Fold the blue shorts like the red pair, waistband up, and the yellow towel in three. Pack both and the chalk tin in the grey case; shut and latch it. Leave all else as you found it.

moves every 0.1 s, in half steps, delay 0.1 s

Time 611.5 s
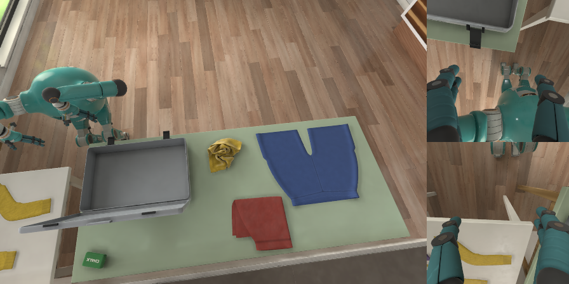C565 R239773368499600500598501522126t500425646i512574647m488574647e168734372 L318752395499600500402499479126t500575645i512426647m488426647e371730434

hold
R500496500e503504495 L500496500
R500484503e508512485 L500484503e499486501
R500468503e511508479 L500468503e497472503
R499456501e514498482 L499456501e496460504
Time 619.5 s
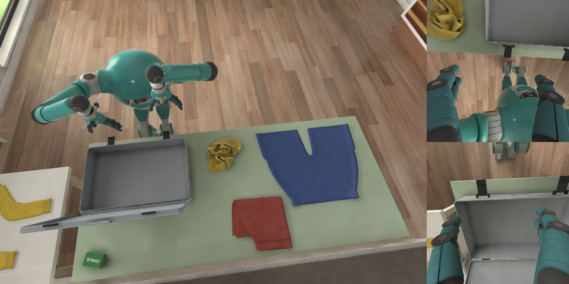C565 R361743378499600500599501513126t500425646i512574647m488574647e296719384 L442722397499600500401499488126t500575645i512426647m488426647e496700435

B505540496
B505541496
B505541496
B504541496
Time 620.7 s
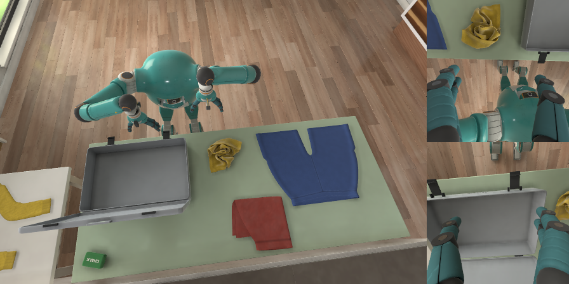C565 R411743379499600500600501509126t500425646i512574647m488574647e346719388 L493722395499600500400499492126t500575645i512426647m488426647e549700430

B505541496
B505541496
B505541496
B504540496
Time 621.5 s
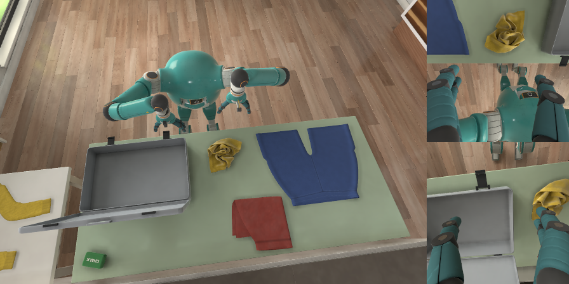C565 R445743378499600500600501506126t500425646i512574647m488574647e380719389 L527722392499600500400499495126t500575645i512426647m488426647e583700426

B504540496
B504539496
B504539496
B504538496
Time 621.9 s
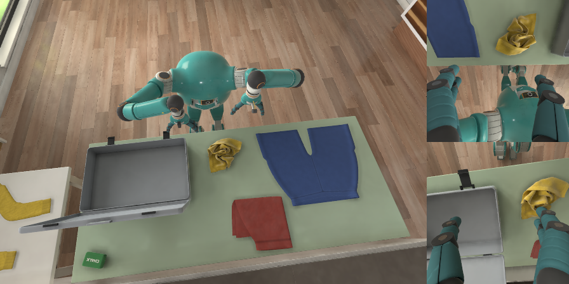C565 R461743378499600500600501505126t500425646i512574647m488574647e396719389 L543722391499600500400499496126t500575645i512426647m488426647e600700424

B504537496
B504537496
B504537496
B504537496
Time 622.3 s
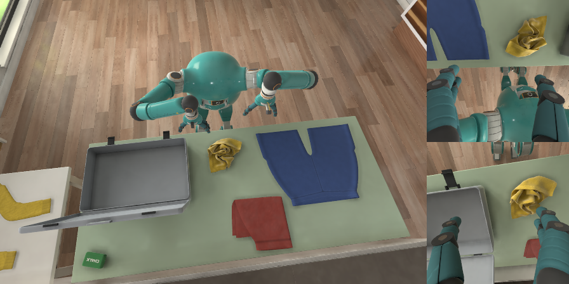C565 R476743377499600500600501504126t500425646i512574647m488574647e412719389 L558722389499600500400499497126t500575645i512426647m488426647e616700421

B504536496
B504535497
B504535497
B504534497
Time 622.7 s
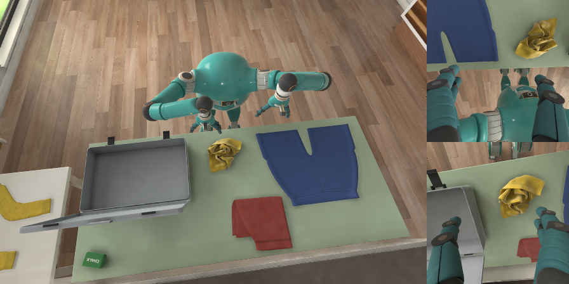C565 R491743376499600500600501503126t500425646i512574647m488574647e427719389 L573722387499600500400499498126t500575645i512426647m488426647e631700419

B504533496
B504533496
B503533497
B503532497
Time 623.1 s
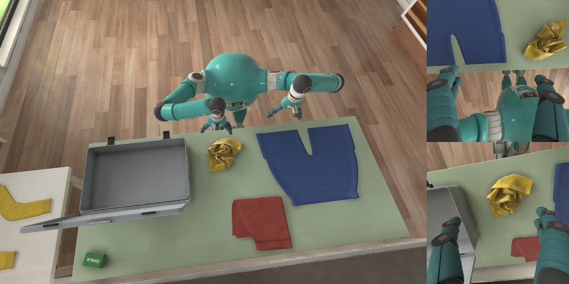C565 R505743375499600500600501502126t500425646i512574647m488574647e441719388 L587722385499600500400499499126t500575645i512426647m488426647e645700416

B503531497
B504530497
B504529497
B503528497
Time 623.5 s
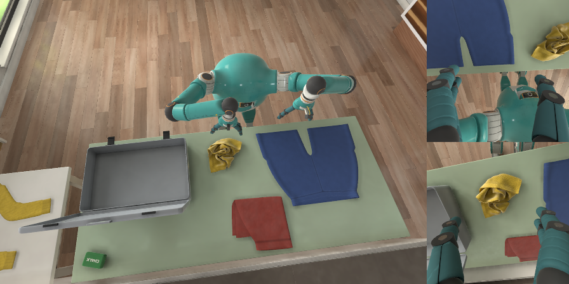C565 R518743374499600500600501501126t500425646i512574647m488574647e454719388 L600722383499600500400499500126t500575645i512426647m488426647e659700414

B503528497
B503528497
B503527497
B502526497
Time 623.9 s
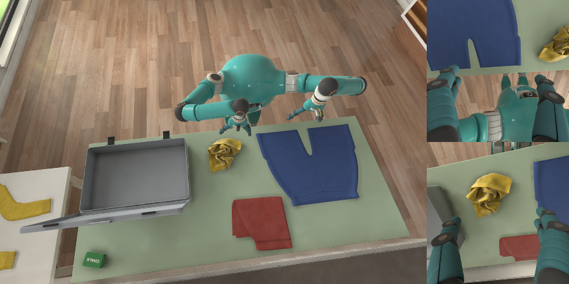C565 R529743373499600500600501500126t500425646i512574647m488574647e465719387 L612722382499600500400499501126t500575645i512426647m488426647e670700412

B502524498
B503523498
B503523498
B502522498
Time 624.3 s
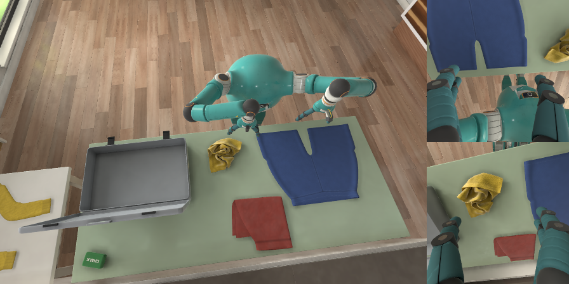C565 R539743372499600500600501499126t500425646i512574647m488574647e475719387 L622722380499600500400499502126t500575645i512426647m488426647e681700410

B502521498
B502520498
B502519498
B502518498
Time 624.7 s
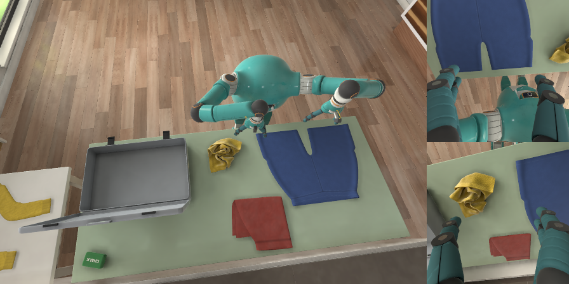C565 R548743371499600500600501498126t500425646i512574647m488574647e484719387 L631722379499600500400499503126t500575645i512426647m488426647e690700408

B502517498
B502517498
B502516498
B502514499
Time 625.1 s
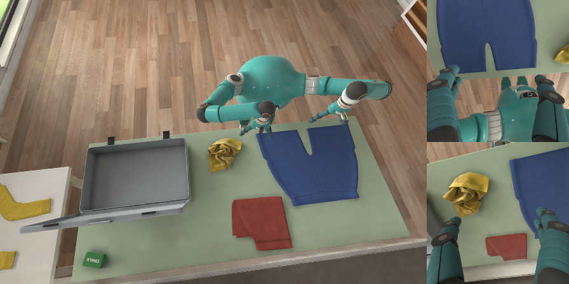C565 R555743370499600500600501498126t500425646i512574647m488574647e491719386 L638722377499600500400499503126t500575645i512426647m488426647e697700406

B501513499
B501512499
B501511499
B501511499
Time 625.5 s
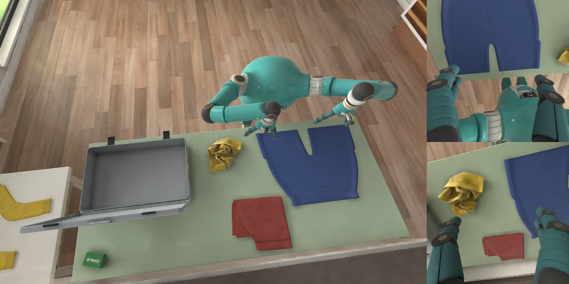C565 R561743369499600500600501497126t500425646i512574647m488574647e497719386 L643722376499600500400499504126t500575645i512426647m488426647e703700405

B501510499
B501508499
B501507499
B501506499
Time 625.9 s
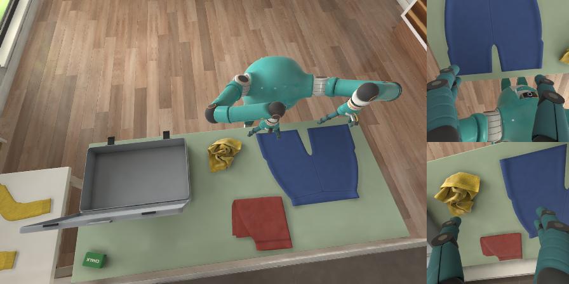C565 R565743369499600500600501497126t500425646i512574647m488574647e501719385 L647722376499600500400499504126t500575645i512426647m488426647e707700404

B501505499
B500504500
B500503500
hold
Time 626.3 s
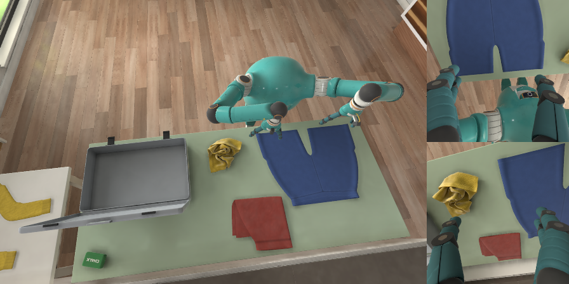C565 R567743369499600500600501497126t500425646i512574647m488574647e503719385 L649722375499600500400499504126t500575645i512426647m488426647e709700403

hold
hold
hold
hold
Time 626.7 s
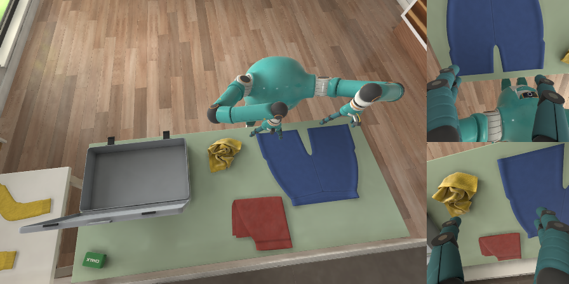C565 R567743369499600500600501497126t500425646i512574647m488574647e503719385 L650722375499600500400499504126t500575645i512426647m488426647e709700403

R501504504t500501500i500499500m500499500 L496506490t500499500i500502500m500502500
R504508507t500504502i500497501m500497501e495492507 L490512480t500495502i500504502m500504502
R505512512500498500500t500503500i500497500m500497500e492488509 L486518469500498500500t500497500i500503500m500503500
R506514516t500506502i500496502m500496502e492490509 L484522464497496500500t500494502i500504501m500504501
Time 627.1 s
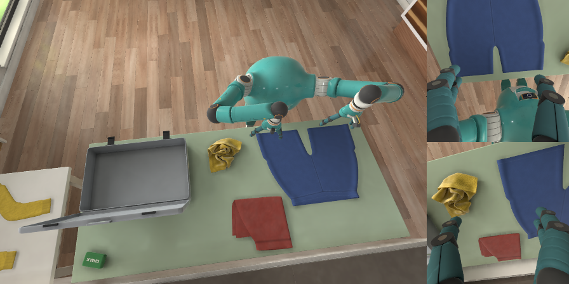C565 R567744369499600500600501497126t500426646i512573647m488573647e503718386 L649723373499600500400499504126t500574646i512428647m488428647e708701402

R509518519500496500500t500515504i500489503m500489503e492490509 L480526456t500486504i500511503m500511503
R509520519t500502499i500497499m500497499e492484512 L479530452499498499500t500497499i500503499m500503499
R509520519500496500500t500499498e492480515 L479530452497496500500
R507522520t500499497i500499498m500499498e489484515 L477534453497496500500t500500497i500502498m500502498
